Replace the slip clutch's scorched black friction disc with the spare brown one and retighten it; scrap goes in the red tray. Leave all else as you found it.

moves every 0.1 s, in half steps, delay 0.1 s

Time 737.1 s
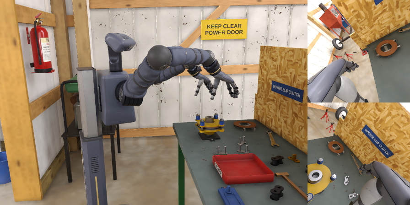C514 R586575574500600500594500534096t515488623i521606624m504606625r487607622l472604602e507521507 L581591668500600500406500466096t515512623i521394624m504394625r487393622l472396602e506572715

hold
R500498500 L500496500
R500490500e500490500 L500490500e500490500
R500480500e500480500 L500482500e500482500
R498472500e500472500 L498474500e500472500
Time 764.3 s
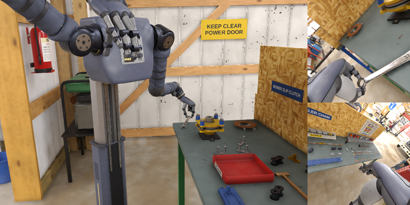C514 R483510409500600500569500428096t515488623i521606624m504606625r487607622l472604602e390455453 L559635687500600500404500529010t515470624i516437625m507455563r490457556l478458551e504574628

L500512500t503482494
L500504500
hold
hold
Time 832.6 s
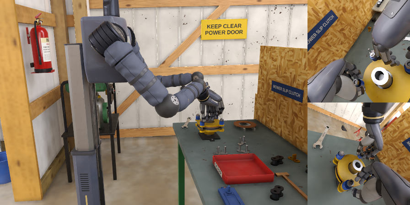C514 R569609588500600500566500575017t515530625i521563625m504563625r487564621l473566609e514566500 L586609618501600500411500545020t515469624i521436626m505432626r488435622l472435609e491568658

R499500504 L529502500i499505499m500502500r500501500
R500500500 L502498449r500499500
L471498418m500499500
R499498496 L455498440t501498500
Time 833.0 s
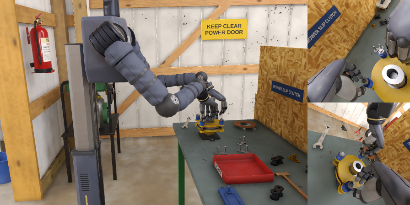C514 R569609589500600500566500575017t515530625i521563625m504563625r487564621l473566609e514566501 L591610618500600500410500544019t514471624i521437625m504437625r488437621l472435609e495567656

L455498481
L481500526
L509502553e497490517
L528502568r500505499
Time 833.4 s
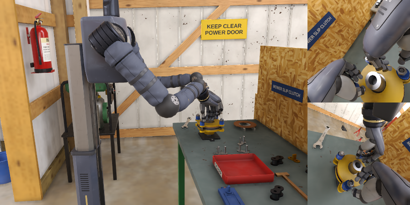C514 R569609588500600500566500575017t515530625i521563625m504563625r487564621l473566609e514566500 L583609612501600500411500545018t515469624i521437625m504437625r488432622l472435609e490569656

L535502568r500508498
L538504545m499507499r500503499
L532502508
L502500453m500501500r500499501
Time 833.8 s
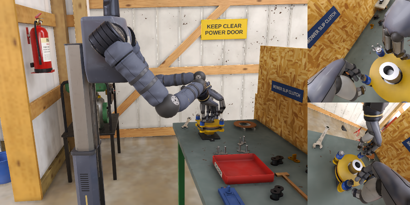C514 R569609588500600500566500575017t515530625i521563625m504563625r487564621l473566609e514566500 L590610622500600500411500545019t515469624i521436626m504436625r487437621l472435609e494567658

L470498416
L452496435
L454496477
R500500500 L481500524
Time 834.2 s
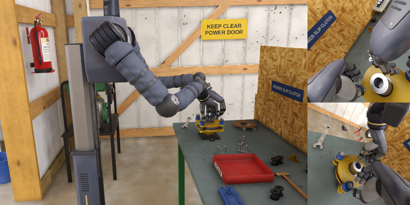C514 R569609589500600500566500575017t515530625i521563625m504563625r487564621l473566609e514566501 L587610612500600500410500545019t514471625i521437625m504437625r487436622l472435609e492570654

L511502555
L529502570r500505498
L535502568r500508497
R501502506 L542502555m499503499
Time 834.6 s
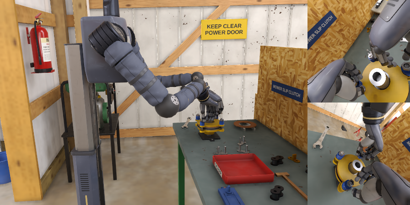C514 R569609587500600500566500575017t515530625i521563625m504563625r487564621l473566609e514566500 L585609615500600499411500546019t515469624i521437625m505433626r487434622l472435609e491568658

L535504509m500502499r500501500
L503502456r500499501
R499498494 L471498418
L452496435
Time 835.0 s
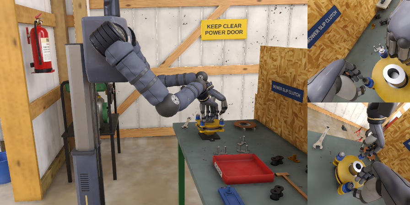C514 R569609589500600500566500575017t515530625i521563625m504563625r487564621l473566609e514566501 L591610619500600500410500544018t514470624i521437625m504437625r487437621l472435609e495567656

L453496473
L480500523
L511502555
L529504570
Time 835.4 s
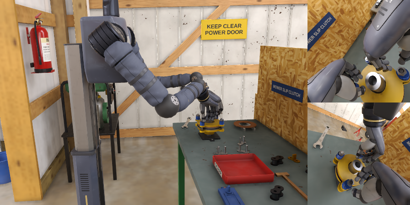C514 R569609587500600500566500575017t515530625i521563625m504563625r487564621l473566609e514566500 L583609611500600501410500544018t515470624i521437625m504437625r487434622l472435609e490569656

L535502568r500507498
L535502540r500502499
R497500505 L535500511
L521500494r500499500
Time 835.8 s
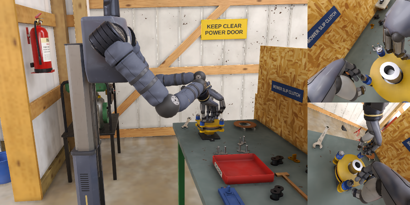C514 R569609588500600500566500575017t515530625i521563625m504563625r487564621l473566609e514566500 L590609622500600500411500545018t515469624i521436626m504436625r487437621l472435609e494566659

R500498498 L509498492
R501498496
hold
Rt500496499i500504500m500504500r500504500l500504500 L498500502500502500500t500504500i500495500m500496500r500496500l500495500
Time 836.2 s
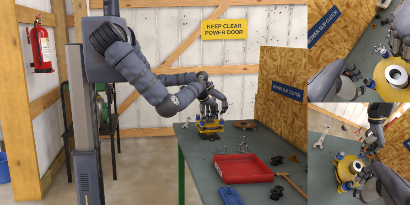C514 R569609588500600500566500575017t515530625i521563625m504563625r487564621l473566609e514566500 L593609621500600500410500544017t515469624i521437625m504437625r487436621l472435609e496566657

R495500503502502500500t500494499i500507500m500507500r500506500l500506500 L496500499500508500500t500507500i500493500m500494500r500494500l500493500
R489498504502506500500t500494500 L493498495500516498500t500506500
R486498503502506498500e495504497 L490498490497524496500
R487498505502506498500 L487498488498528498500
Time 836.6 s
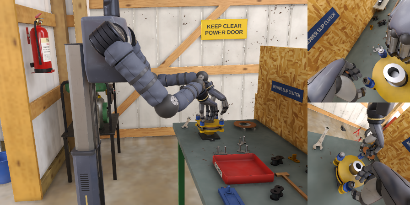C514 R568609589500600501568499574028t515526624i521569625m504569625r487569621l473571609e513567500 L592609621501600500413500550028t515475624i521431625m504432625r487431621l472429609e496565658

R487498505502506498500 L487498488498530498500
R487498505502504500500 L488496490498530498500
R487498505502504498500 L490498492498526498500
R489498504502506498500 L492498493498518498500
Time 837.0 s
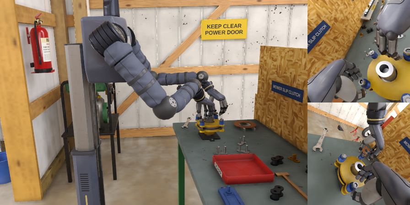C514 R565608590502600502571497571031t515524624i521570625m504570625r487570621l473572609e511568500 L589609619502600498427503568030t515476624i521430625m504431625r487430621l472428609e497563660

R492500502 L495498495500510498500
hold
R500500500
hold
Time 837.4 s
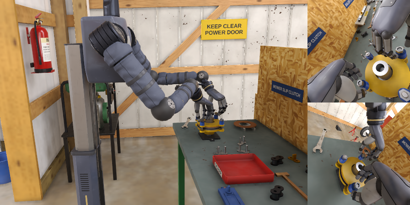C514 R564608591503600503572496569031t515524624i521570625m504570625r487570621l473572609e510569500 L588608617503600498433504574030t515476624i521430625m504431625r487430621l472428609e497563660

Rt500506500i500497500m500497500r500496500l500496500 Lt500495500i500504500m500504500r500504500l500504500
Ri500496500m500496500l500495500 Lt500494500i500505500l500505500
Rt500506500i500496500r500496500l500495500 Li500505500m500505500r500504500l500505500
Rt500505500i500496500m500496500r500496500l500495500 Lt500495500i500505500m500505500r500504500l500506500
Rt500504500i500496500m500496500r500496500l500495500 Lt500496500i500505500m500505500r500504500l500506500
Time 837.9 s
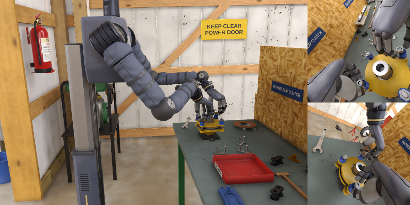C514 R564608591503600503572496569021t515530625i521566625m504566625r487566621l473567609e510569500 L588608618503600498433504574020t515470624i521435625m504435625r487435621l472433609e497563661

Rt500504500i500496500m500496500r500496500l500495500 Lt500496500i500505500m500505500r500504500l501506500
Rt500500499i500496500m500496500r500496500l500495500 Lt500501500i500506500m500505500r500504500l501506500
Ri500496500m500496500r500496500l500495500 Li500502500m500505500r500504500l500506500
Ri500496500m500496500r500496500l500495500 Lt500495499i500502499m500500499r500506500
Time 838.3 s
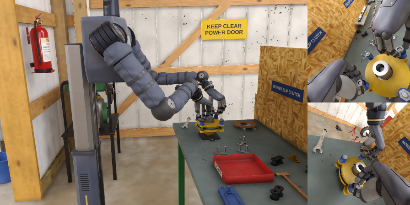C514 R564608591503600503572496569014t515532624i521561625m504561625r487561621l472560609e510569500 L588608617503600497433504574014t515469625i521440626m504441626r487440621l473441610e497563661

Rt500499500i500495500m500501500r500496500l500495500 Lt501488497i500504498m500500499
Rt500499500i500495500r500495500l500495500 Lt501487497
Rt500501500i500499500m500499500l500499500 Lt501489497i500505498m500502499
Rt500506499i500498499m500497500 Li499506498m500503499r500501500
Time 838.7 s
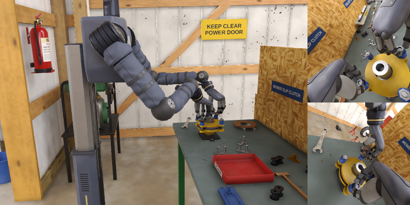C514 R564608591503600503572496569014t515531624i521557626m504561625r487556621l472555609e510569500 L588609618503600498433504574012t515467624i521440626m504440625r487445621l472444609e497563661

hold
Rt500506499i500497499m500497499r500498500l500499500
Rt500506499i499496499m500496499l500499500
Rt500507498i499495498
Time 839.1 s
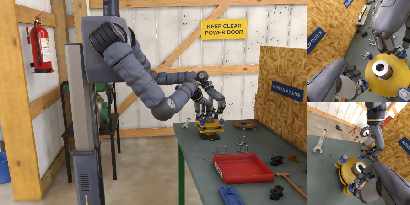C514 R564608591503600503572496569010t516533624i521557625m504560625r487553621l472555609e510569500 L588609618503600498433504574012t515467624i521440625m504441625r487446621l472444609e497563661

Rt500508498
Rt500509497i500494498m501495498r500499500l500499500
Lt501490497i500507498
Rt499510497 Lt501489497
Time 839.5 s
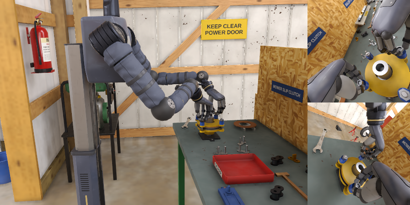C514 R564608591503600503572496569009t516533624i521556625m504559626r487552621l472554609e510569500 L588609618503600498433504574012t515467624i521440625m504441625r487446621l472444609e497563661

hold
R501500496 L502500498
Rm500494498
Rt499511497i499493498 Lt501488496i499507498
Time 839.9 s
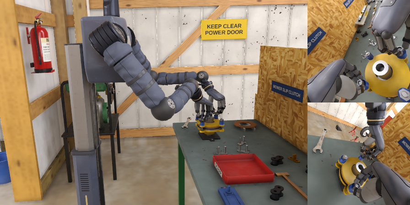C514 R564608591503600503572496569009t516534624i521556625m504559626r487551621l472554609e510569500 L588609618503600497433504574011t515467624i521440625m504441625r487446621l472444609e497563660

Rt499512496 Lt501486496i499508498m500503499
hold
R502500498 L502498498
R502498498i500492497m501493497 L502496498
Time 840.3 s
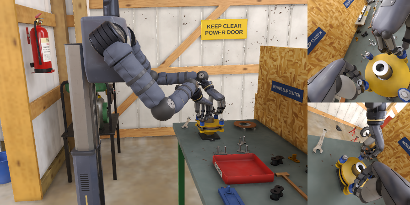C514 R563608591503600503572496569009t516534624i521556626m504559626r487551621l472554609e510569500 L588608618503600497433504574011t515467624i521441626m504441625r487446621l472444609e497563660

hold
R502496498 L502496498
hold
L502494498
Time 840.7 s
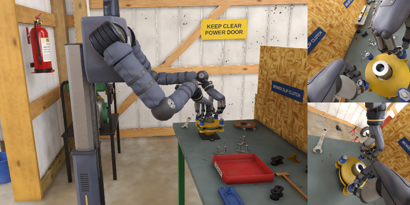C514 R564608591503600503572496569008t516534624i522555625m504559626r487551621l472554609e510569500 L588608618503600498433504574011t515467625i521441626m503441625r487446621l472444609e497563661

hold
R500498498 L502494498500500500500
R502492498 L502488498
R501484496 L503476495500498500500
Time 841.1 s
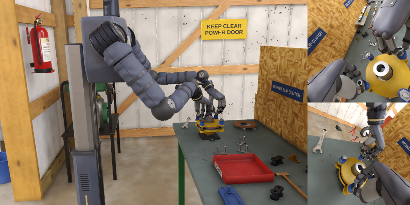C514 R564607591503600503572496569008t516534624i522555625m504559626r487551621l472554609e510569500 L588607617503600497433504574011t515467625i521441626m503441625r487446621l472444609e498563661

R501480485500498500500 L516474480500490500500
R502482471500496500500i499494498 L538486455500480502500
R504490452500494500500 L556496435500472500500
R508500433500492502500 L565502427500468500500
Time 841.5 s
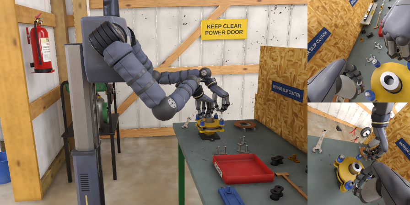C514 R564603586503600502571496570008t516534624i522555625m504559626r487551621l472554609e511568497 L594603611503600497426504567011t515466624i521440626m503441625r487446621l472444609e501563657

R510516429500492502500 L564506425500470500500
R507534437500492500500 L563514428502472500500
R503554456 L548538445502478498500
R502574479500498500500 L525568472500486498500
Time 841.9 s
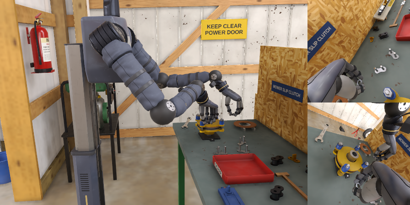C514 R566609572503600503567496574008t516534624i521555625m504559626r487551621l472554609e509568485 L608606595503600498413503549011t515466624i521440626m503441625r487446621l472444609e512565641

R499584496 L505592495500492500500
R498584502t500512497m500492496 L499600504
R498574502 L498592502
R500562500 L500576500
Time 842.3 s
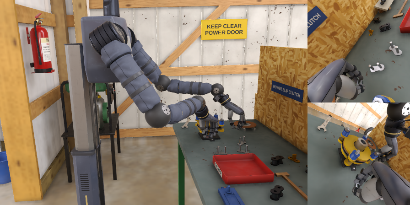C514 R566627571502600503566496575008t516534624i521555625m504559626r487551621l472554609e505571485 L610625594503600498410503544011t515466624i521440626m503441625r487446621l472444609e514567633

R500546498 L500556498
R498532500 L500536498
R498520500 L498520502
L498508502
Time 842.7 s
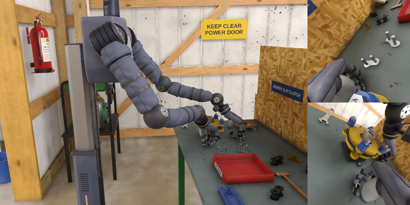C514 R566636570502600503566496575008t516533624i521555625m504558625r487551621l472554609e503573487 L610636593503600499411503545011t515466624i521440626m503441625r487446621l472444609e514567628

hold
Lt501489496i499509496m501504498
hold
Rt500506498i500498499m500496498 Lt501494498i500504498m501502499
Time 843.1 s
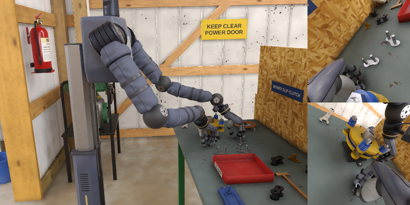C514 R566636570503600503566496575008t516533624i521555625m504558625r487551621l472554609e503573488 L610636593503600499411504544010t515466624i521441625m503440625r487446621l472444609e515567628

Rt499500500i500499500m500499500 Lt500499500i500499501m499500500
R502500500t500498500i500501500m500501500r500502500l500502500 Lt500501500i500498501m499498500r500498500l500498500
R502498500t500497500i500503500m500503500r500503500l500503500 L498502500t500503500i500498500m500497500r500497500l500497500
R500486500t500496500i500504500m500504500r500505500l500505500 L498488500t500504500i500497500m500496500r500495500l500495500
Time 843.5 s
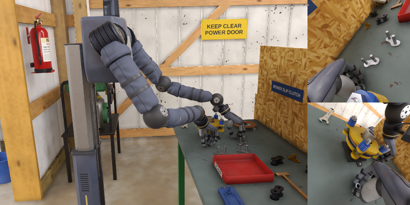C514 R566636570503600503567496575011t516532624i522556626m504560626r487552621l472554609e503573488 L610636593503600498411504544013t515466624i521438626m503438625r487445621l472443609e515567628

R500462500t500492500i500511500m500508500r500507499l499511500 L498464500t500509500i500492499m500492500r500492500l499490500
R500440500t500490500i500514500m500511500r500518500l500518500e514486481 L500438500t500511500i500490499m500491500r500488500l500488500
R500424500t500493500 L500422500m501493500
R498418500r500510501 L500416500t500504500r500491500l501492500
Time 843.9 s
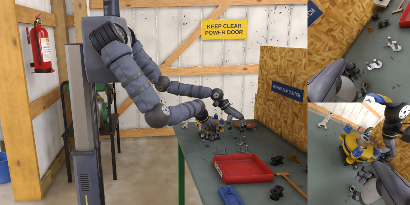C514 R566629570503600503567496574027t515525624i522566626m504568626r487561621l472565610e504571485 L610629593503600499411504544028t515474624i521431625m503431625r487437621l472434610e513568631

R500416498i499502500r500504500 L500414500t500501500i500499500
R499420506 L495420505
R498424521 L485426517
R495446546498498502500 L467448536500500502500
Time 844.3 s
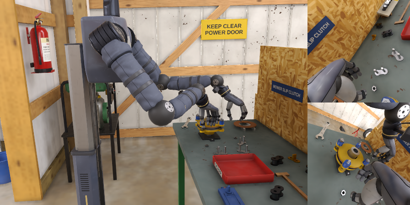C514 R566611571503600503567496574036t515521624i521572625m504573626r487572621l472574609e508568482 L610611594503600499410504544036t515478624i521427625m504428625r487428621l473426610e513566636

R492474577496498503500 L447476560
R489504586495500503500 L436496575501500504500
R491526573496500503500 L432502577
R495540544 L441510568501500504500
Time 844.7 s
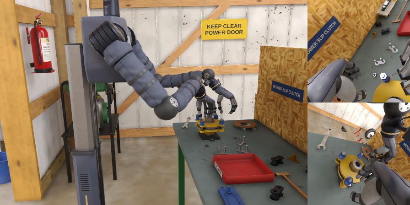C514 R564605587501600500566499575036t515521624i521572625m504573626r487573621l472574609e513567495 L598604607502600500410502544036t515478624i521428625m504428625r487428621l473426610e505567648

R497546515500500500500 L453526549
R500538498 L471540527
L488546511502500502500
L498538502
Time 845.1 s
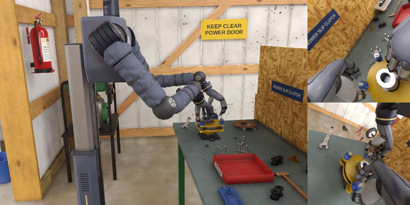C514 R564613590500600500566500575036t515521624i521572625m504573626r487573621l472574609e511568501 L588610617501600500410501544036t515478624i521428625m504428625r487428621l473426610e494567657

hold
L500504502
hold
hold
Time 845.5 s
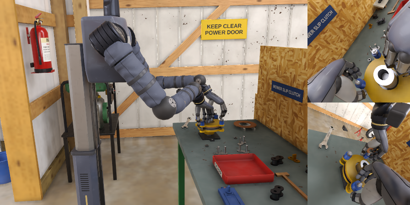C514 R564613590500600500566500575036t515521624i521572625m504573626r487573621l472574609e511568501 L589614617500600501410500544036t515478624i521428625m504428625r487428621l473426610e493568656

L500500498
Rt500505500i500495500m500495500r500496500l500496500 Lt500496500i500503500m500505500r500504500l500503500
Rt500513500i500488500m500487500r500489500l500488500 Lt500488500i500511500m500512500r500512500l500511500
Ri500488500r500489500l500488500 Lm500512500
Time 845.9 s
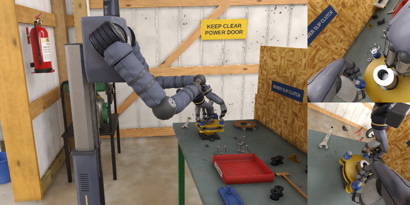C514 R564613590500600500566500575031t515524624i521570626m504570626r487570621l472572609e511568501 L589614617500600501410500544032t515477624i521429625m504430626r487430621l473427610e493568656

Rt500504499i500497499m500498499l500494500 Lt500491500i500510500m500506500r500505500l500505500
Rt501506497i500497498m500501498l500498500 Lt500502500m500501499r500503500l500504499
Rt501508497r500499500 Lt500498499i499500500m500503499r500505500l500505500
Ri500495499m500498499r500498500l500498500 Lt501493498i499501499m500504499
